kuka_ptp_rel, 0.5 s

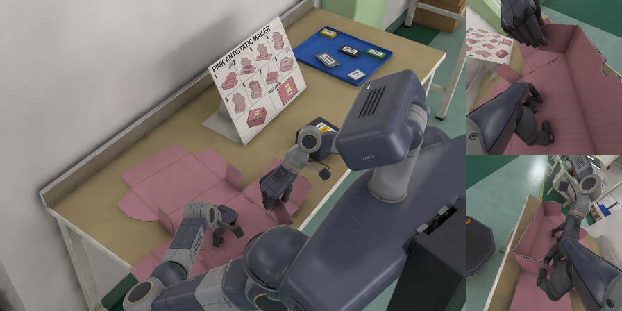R joints 61 56 -94 98 84 -66 -54, 409 -128 61, 3 0 -100, 8 100 0, 0, tips 18 35 108, 20 48 106, 6 47 65, -10 43 56, -22 41 51. L joints 37 56 -99 84 70 -44 -22, 460 18 -3, 1 1 -100, -36 93 0, 24, tips 15 -19 105, 17 -73 106, 6 -44 69, -10 -40 62, -22 -40 56. Torso joints 595. Base. Camera -273 619 1241, 55 -47 -69, -64 -76 1

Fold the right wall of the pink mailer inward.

R: PTP_REL {A1 0.07, A2 -0.02, A3 -0.02, A4 -0.01, A5 0.03, A6 0.00, A7 -0.08}
R: GRIP(0.9)
R: SET_thumb({thumb_x -2.9, thumb_y -27.9, thumb_z 18.8})
R: SET_index({index_x -4.2, index_y 18.6, index_z 15.1})
R: SET_middle({middle_x 0.1, middle_y 0.8, middle_z 0.9})
L: PTP_REL {A1 -0.05, A2 0.01, A3 -0.01, A4 0.00, A5 -0.06, A6 0.01, A7 0.08}
L: GRIP(0.3)
L: SET_thumb({thumb_x 3.4, thumb_y -27.6, thumb_z -8.8})
L: SET_index({index_x 5.1, index_y 24.0, index_z -9.9})
L: SET_middle({middle_x 0.0, middle_y 0.1, middle_z -2.3})
L: SET_ring({ring_x -0.2, ring_y 0.1, ring_z -2.1})
L: SET_little({little_x 0.2, little_y 0.3, little_z -1.3})
